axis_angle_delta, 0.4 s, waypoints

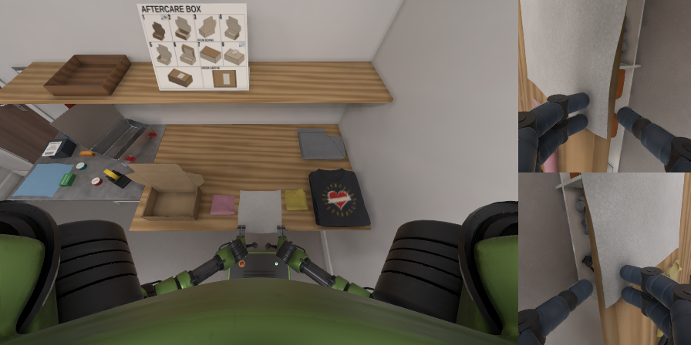R 285 -115 -4, 75 0 -66, 66 0 75, 26, tips 0 -20 145, 12 23 146, -12 23 146. L 286 92 -4, 73 0 -68, -68 0 -73, 26, tips 0 20 145, 12 -23 146, -12 -23 146. Base. Head 0 60. Camera 96 0 975, 50 0 -87, 0 -100 0

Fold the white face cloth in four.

right position: -0.4 -0.1 -0.1; rotation: -0.01 -1.00 0.00 6.4; gripper: 1.5; thumb: 0.0 0.8 -0.2; index: 0.0 -0.7 -0.2; middle: 0.0 -0.7 -0.2
left position: -0.4 0.0 -0.1; rotation: -0.05 -1.00 0.01 8.1; gripper: 1.6; thumb: 0.0 -0.8 -0.2; index: 0.0 0.6 -0.1; middle: 0.0 0.6 -0.1
base: 0.0 0.0 0.0
head: -0.1 0.0
